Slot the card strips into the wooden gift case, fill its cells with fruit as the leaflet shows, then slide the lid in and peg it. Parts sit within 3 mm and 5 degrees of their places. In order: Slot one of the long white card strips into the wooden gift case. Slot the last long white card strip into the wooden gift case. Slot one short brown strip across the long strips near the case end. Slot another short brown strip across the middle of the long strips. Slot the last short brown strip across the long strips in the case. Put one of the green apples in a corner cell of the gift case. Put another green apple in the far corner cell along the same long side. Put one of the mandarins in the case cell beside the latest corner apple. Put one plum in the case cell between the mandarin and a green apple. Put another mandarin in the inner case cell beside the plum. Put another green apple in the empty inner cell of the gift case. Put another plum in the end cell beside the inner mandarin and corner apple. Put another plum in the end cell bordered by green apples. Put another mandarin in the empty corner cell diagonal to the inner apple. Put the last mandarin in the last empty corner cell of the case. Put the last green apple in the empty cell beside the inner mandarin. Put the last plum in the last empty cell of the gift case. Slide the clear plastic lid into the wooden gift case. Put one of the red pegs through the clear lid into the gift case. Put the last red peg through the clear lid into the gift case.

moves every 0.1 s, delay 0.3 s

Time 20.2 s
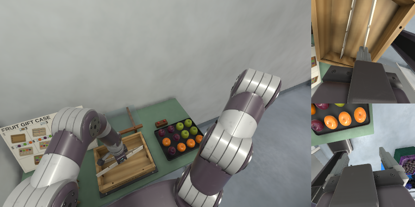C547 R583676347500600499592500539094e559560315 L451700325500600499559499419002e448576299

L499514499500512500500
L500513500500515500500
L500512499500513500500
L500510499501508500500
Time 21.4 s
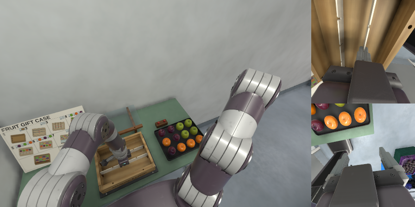C547 R583676347500600499592500539094e559560315 L453713325500600499540499408002e450588305

L500508499
L500515499
L499516499
L499512499
L500507499
L500503499500500500522
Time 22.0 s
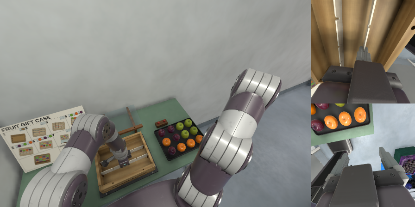C547 R583676347500600499592500539094e559560315 L453716325500600499540499409002e450591306

hold
hold
hold
L500497499
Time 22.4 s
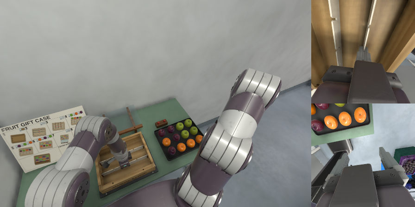C547 R583676347500600499592500539094e559560315 L453720325500600499540499408007e451595307

Re500500499 L499486499e500487500
L499472498
L497458498
L492454495
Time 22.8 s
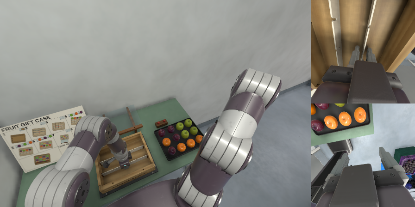C547 R583676347500600499592500539094e559560315 L453719325500600499540499409024e451595307

L475465490
L458481484
L448495481
L446501480
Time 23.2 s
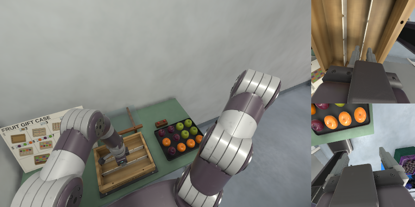C547 R582676347500600499592500539094e559560315 L450703325500600500540500408024e449581302

L445503480
L446503479
L446503479
L446502479
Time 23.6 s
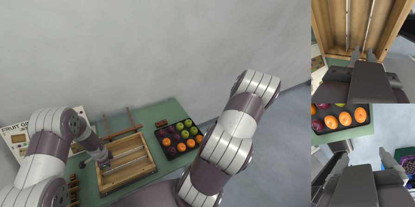C547 R583676347500600499592500539094e559560315 L430701317501600500540499409024e435576299

L445503479
L445503479
L445503479
L445502479
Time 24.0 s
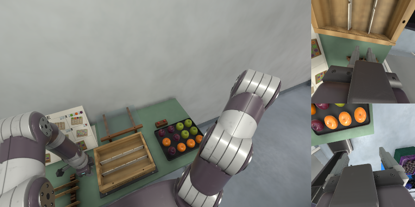C547 R583676347500600499592500539094e559560315 L409702310501600500540499408024e418577294

L445502479
L445502479
L445503478
L448503479
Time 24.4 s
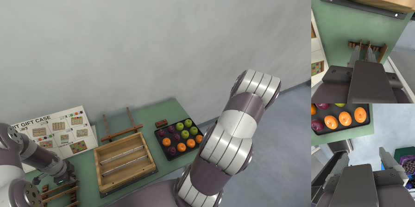C547 R583676347500600499592500539094e559560315 L387703302502600500540499409024e402579287

L456502483
L468501487
L482500492
hold
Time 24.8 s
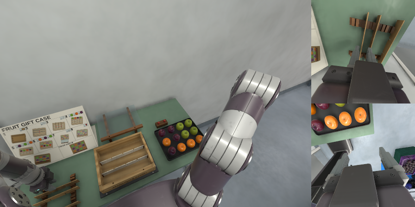C547 R583676347500600499592500539094e560560315 L366705294502600500540500408024e389583278

hold
hold
L508508503
L515518506
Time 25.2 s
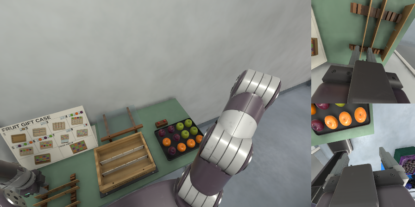C547 R583676347500600499592500539094e560560315 L360705292501600500540500408024e385585275

L518527507
L514529506
L508528503
L503523500
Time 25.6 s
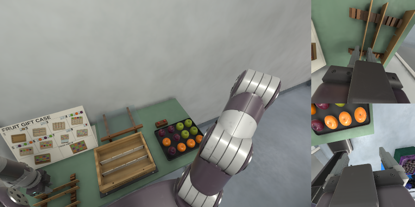C547 R583676347500600499592500539094e559560315 L364710294501600500540499408024e386587277

L501513499
L500504499
hold
L500499499500500500476
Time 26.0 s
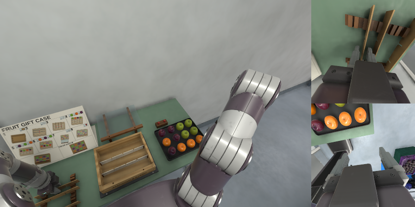C547 R583676347500600499592500539094e559560315 L367721295501600499540499408024e385597281

hold
hold
hold
hold
